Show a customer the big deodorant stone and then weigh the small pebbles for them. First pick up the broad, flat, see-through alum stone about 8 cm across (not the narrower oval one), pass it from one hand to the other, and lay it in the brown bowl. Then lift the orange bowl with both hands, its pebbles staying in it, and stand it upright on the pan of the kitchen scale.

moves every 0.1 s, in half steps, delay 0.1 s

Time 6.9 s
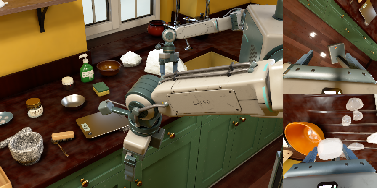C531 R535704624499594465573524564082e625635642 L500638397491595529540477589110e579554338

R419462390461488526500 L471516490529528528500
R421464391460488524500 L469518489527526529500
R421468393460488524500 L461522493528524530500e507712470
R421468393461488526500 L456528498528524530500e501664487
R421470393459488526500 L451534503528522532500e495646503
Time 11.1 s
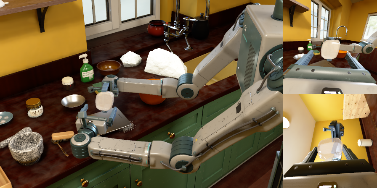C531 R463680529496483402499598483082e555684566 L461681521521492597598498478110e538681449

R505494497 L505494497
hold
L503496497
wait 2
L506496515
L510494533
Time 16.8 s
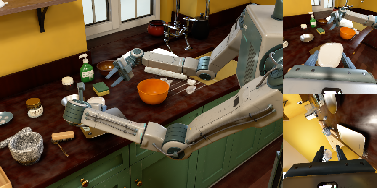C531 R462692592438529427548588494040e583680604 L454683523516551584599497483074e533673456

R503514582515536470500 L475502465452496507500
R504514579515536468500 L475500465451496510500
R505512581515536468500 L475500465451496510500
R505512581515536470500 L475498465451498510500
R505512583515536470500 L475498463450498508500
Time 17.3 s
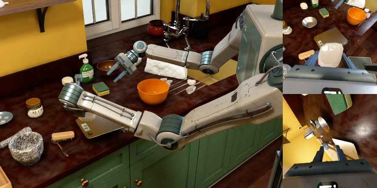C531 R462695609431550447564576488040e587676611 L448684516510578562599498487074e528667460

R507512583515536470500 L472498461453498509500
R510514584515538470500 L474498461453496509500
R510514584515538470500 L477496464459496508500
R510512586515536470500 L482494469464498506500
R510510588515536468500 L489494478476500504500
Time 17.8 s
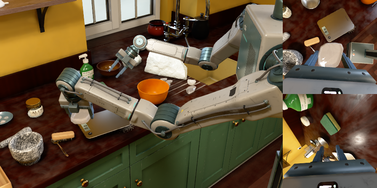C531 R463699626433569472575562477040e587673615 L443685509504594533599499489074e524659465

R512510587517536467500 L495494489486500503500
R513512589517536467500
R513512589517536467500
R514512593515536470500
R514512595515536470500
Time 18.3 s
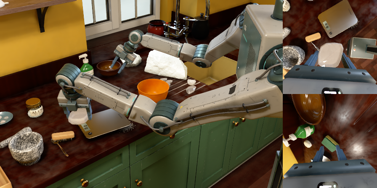C531 R465702645447585495580548464040e580669616 L441685507503597525599500489074e523657467

R515512599515536470500
R515510599515536470500
R515508591514532472500
R514506575511526477500
R512502551508518484500
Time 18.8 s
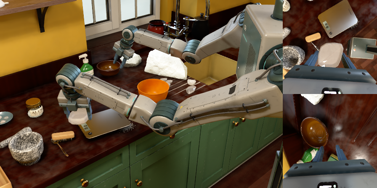C531 R468705666467593515578535448040e567663614 L441685507503597525599500490074e523657467

R508500525
hold
hold
hold
hold
hold
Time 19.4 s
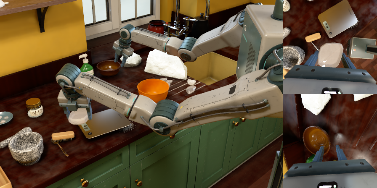C531 R468706671474595519576533444040e562659614 L441685507503597525599500490074e523657467

hold
R497518505
R491540512
R486564518
R482574521
R483568516
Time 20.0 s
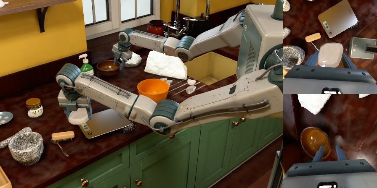C531 R467713673474595519576532444040e558658612 L441685507502597525599500490074e523657467

R486554510
R495530503
hold
hold
R507494496502500500460
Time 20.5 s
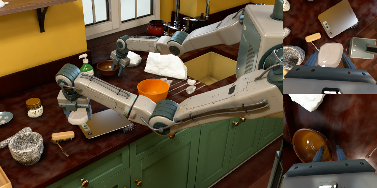C531 R464723675473595519577533444040e548650610 L441685507503597525599500490074e523657467

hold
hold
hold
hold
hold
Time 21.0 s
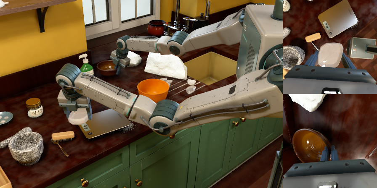C531 R464723676474595520577532445008e548650610 L441685507503597525599500490074e523657467

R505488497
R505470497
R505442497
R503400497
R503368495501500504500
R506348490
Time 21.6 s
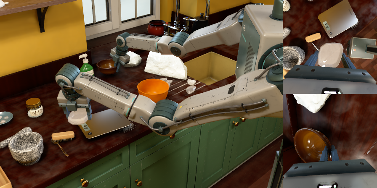C531 R464717676475595519577532444015e551652611 L441685508503597525599500489074e523657467

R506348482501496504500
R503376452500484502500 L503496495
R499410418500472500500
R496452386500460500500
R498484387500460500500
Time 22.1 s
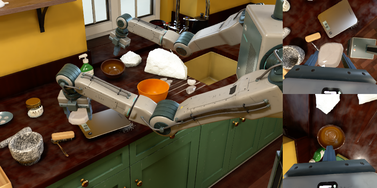C531 R464689668472594517581533452000e558655614 L441685507503597525599500490074e523657467

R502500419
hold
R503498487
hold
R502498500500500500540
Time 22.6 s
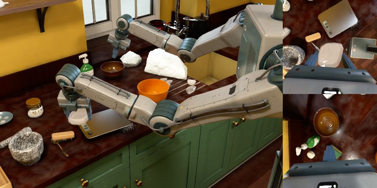C531 R464689656469594513587533465000e561660613 L441685507503597525599500490074e523657467

R510508506500504500500
R518526516500510500500
R534556533500520500500
R545582551500530500500
R549600558500534500500
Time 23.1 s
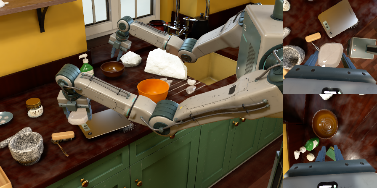C531 R465693658470594514586533461038e563661613 L441685507503597525599500490074e523657467

R543608560500532500500
R526604547500522500500
R503596532
R490576517
R486558510
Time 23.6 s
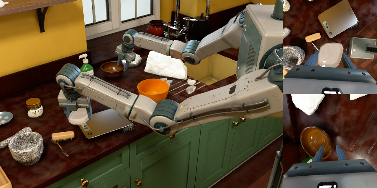C531 R472714670473595519577532445040e565663613 L441685507503597525599500490074e523657467

R493536506
hold
hold
R503494497502500501460
R503494497
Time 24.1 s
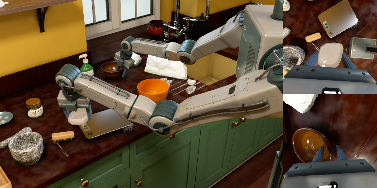C531 R470723671474595519577532445040e560662611 L441685507503597525599500489074e523657467

hold
R501496498500500500500
hold
hold
R503494497
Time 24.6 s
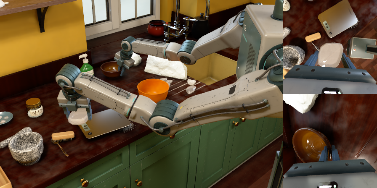C531 R470723671473594519577533445008e560662611 L441685507503597525599500490074e523657467

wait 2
R503478497
R503456495
R501426477500496500500
R498400449502492501500
R497408408503484503500
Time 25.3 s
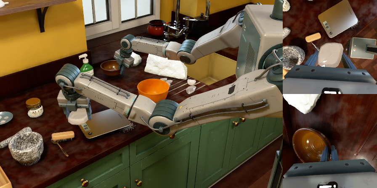C531 R470719671474595518577532445008e561661611 L441685508503597525599500490074e523657467

R496432378501476504500
R493462358500472502500
R491482350500470502500
R489490348500468502500
R489492347500466502500
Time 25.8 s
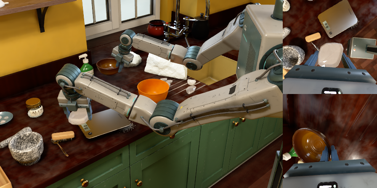C531 R468707645471595514585532459008e569672606 L441685507503597525599500490074e523657467

R490490346500462502500
R492490346500458502500
R491490350500454502500
R493490358499452502500
R491490366499450502500
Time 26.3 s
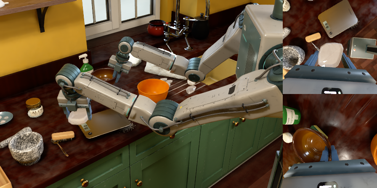C531 R466707618469595507593532482008e569680596 L441685507503597525599500489074e523657467

R493490376499450504500
R494490386501450504500
R496490394501450504500
R497490400500450502500
R498490404499450502500
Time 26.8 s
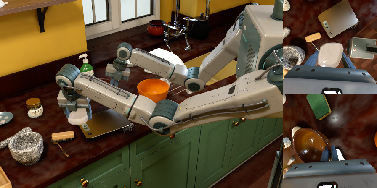C531 R464707592469595494593532519008e565686581 L441685507503597525599500490074e523657467

R497492408499450502500
R498492412499452502500
R498490414499452502500
R500490414499452502500
R498490412499450502500
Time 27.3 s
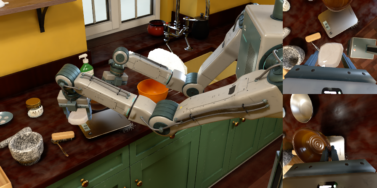C531 R463706573473595483581532550008e561687570 L441685507503597525599500490074e523657467

R496492413499450502500
R489492410499450502500
R485492409499450502500
R476490407499450502500
R472492408497452503500
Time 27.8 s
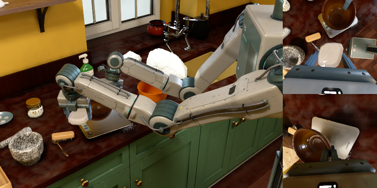C531 R461706558480595475560532573008e557686561 L441685507503597525599500490074e523657467

R463490406497452503500
R455492406497452503500
R445490404497452503500
R439490406497452503500
R441490417499458502500
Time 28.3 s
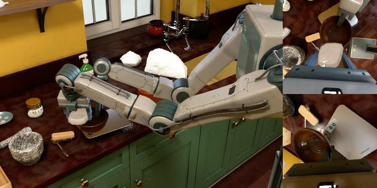C531 R453706539490595469532532589008e546679548 L441685507503597525599500490074e523657467

R453492433499466502500
R471492457499478502500
R488492476
R498490492
hold
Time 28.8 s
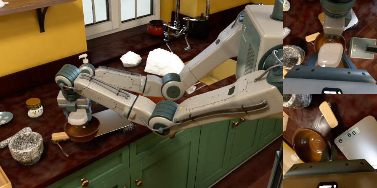C531 R443706526496595468510532594008e535669541 L441685507503597526599500490074e523657467

hold
hold
L503514503
L504536509
L506564517
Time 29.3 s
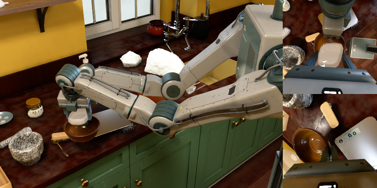C531 R443706526496595468510533594008e535669541 L441685507503597525599500490074e523657467

L507578519
L506576515
L504564509
L505548503
L506534499500500500510
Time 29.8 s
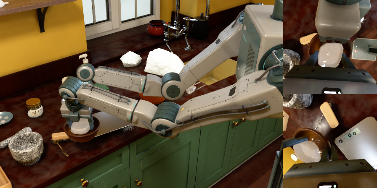C531 R443706526496595468510533594008e535669541 L441700511503597525599500489074e525659467

L505518497500500500505
hold
L503498497
R504492499496500501500
hold
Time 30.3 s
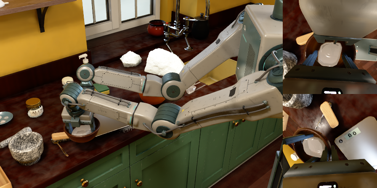C531 R443706526496595468510532594008e535669541 L441705511503597525599500489082e526660467

R503490497
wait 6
L506494499
hold
hold
hold
L504472493
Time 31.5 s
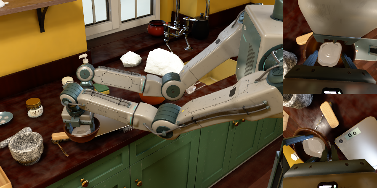C531 R443706526497595468510533594008e535669541 L441705511503597525599500489079e526660467

L503446487
L503408477
R506492501 L503388470501496498460
R513492513498508500500 L511408479504486491460
R523492529498516500500 L521446493506476480460
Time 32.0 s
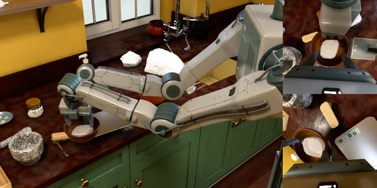C531 R443706526496595468510533594008e535669541 L441692507503597526600499491079e525659467

R539492552496528501500 L529488510508468473460
R550492572496538501500 L533510519507464470500
R558492587496544499500 L534522523507462468500
R556490591496548499500 L536526522506462466500
R555492594496548501500 L535524518504462466500
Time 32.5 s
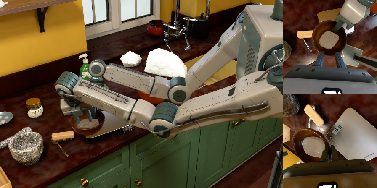C531 R452706541488594469535533588008e546679549 L447691510516593533596478516036e524658465

R551492595498550500500 L535524516504464466500
R545494596498548500500 L535522516502464465500
R541492597498548500500 L535520516502464465500
R538492600498548500500 L534520515500464463500
R534494601499550502500 L534518515500464463500
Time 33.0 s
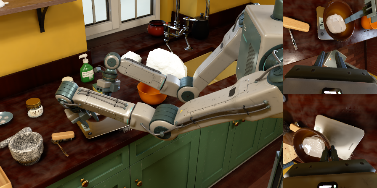C531 R460706559480594474560533573008e555685561 L453696514528587540583457537036e524659464

R530492600499550502500 L534518515500466463500
R525494599499548502500 L534514513498466464500
R523492599499548502500 L534514513497466462500
R523492599499548502500 L533512511495466462500
R523492599501548504500 L533512511495468460500
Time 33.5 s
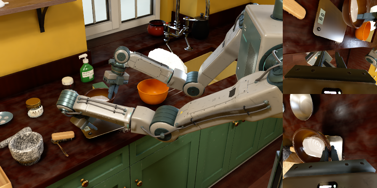C531 R465707582472595484584532544008e565686579 L459701518541578548554438557036e524660463

R523492599501548504500 L533510511493470461500
R524492601500548502500 L533508509493470461500
R522492604499548502500 L533508509493470461500
R521490608499548502500 L533508509493470461500
R520492610499548504500 L531506509490472459500
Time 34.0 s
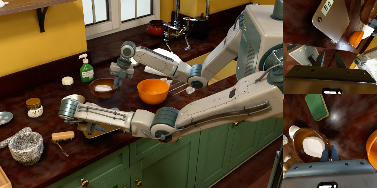C531 R469707602469595494593532516008e571684590 L465703520550569553524430568036e524661462

R517492617501550504500 L530504507490472459500
R514492622501550504500 L530504505488474460500
R510492629501548504500 L530504505488474460500
R505492634501546504500 L530502503488476458500
R498492638501544504500 L528502504488476458500
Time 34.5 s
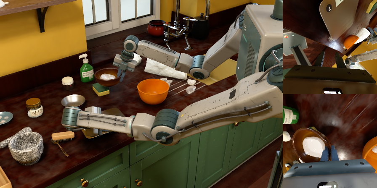C531 R472708630469595505593531479008e575676605 L471705523558556559487435575036e525662461

R490490640503542503500 L528500504488476458500
R484490641503540503500 L526500504488476456500
R477490639503536503500 L528500504488478456500
R473494640503534503500 L525500502486480456500
R472502632503532503500 L525498502486480456500
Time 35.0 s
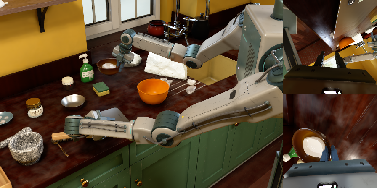C531 R468708660472595513583531454008e565664611 L475706524563543564456452576036e525663460

R478526608503524503500 L525496500486482456500
R486548573503518503500 L525496500486482456500
R494556536 L525496500486482456500
R498550511 L522496499486484456500
R501536498 L520494497487486464500
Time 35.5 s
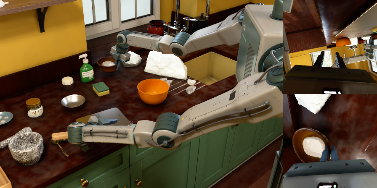C531 R464719676474595517576531443008e550651611 L479707526566530569435477573036e526665459

R503530495507498503510 L516494496491490471500
R503516493507498503509 L512494497
L507494496498498492500
R503500493502500501500 L505494497
hold
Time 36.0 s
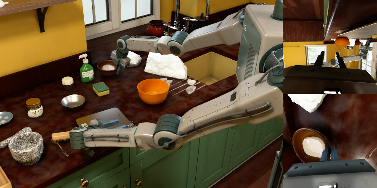C531 R464723676473594519576533445015e548650610 L480706525567524570430489570036e526665458

R505498495
hold
hold
hold
hold
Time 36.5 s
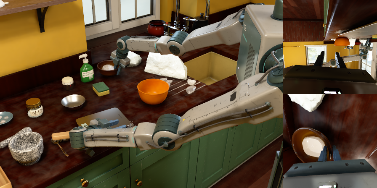C531 R464723676473594519576533444017e548650610 L480706526567524570430489570036e526665458

hold
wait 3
R506492492
hold
hold
hold
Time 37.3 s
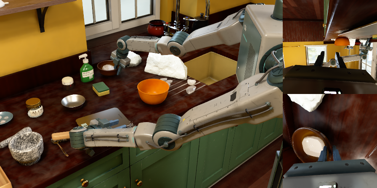C531 R464723675474595519576533444017e549651610 L480706526567524570430489570036e526665458

hold
hold
R508474492 L505496497496498493500
R516450488 L508496498495496487500
R528416479 L510496498494494483500
R540394470500498500523 L512494497494494483500
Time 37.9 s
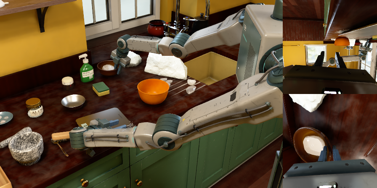C531 R465721675474594519576533444017e552654610 L480706526567523571429492570036e526665458

R559390453504494499500
R573404436505488497500 L507494496498498492500
R587428418507480494500
R595446408506476492500
R602460402506474492500
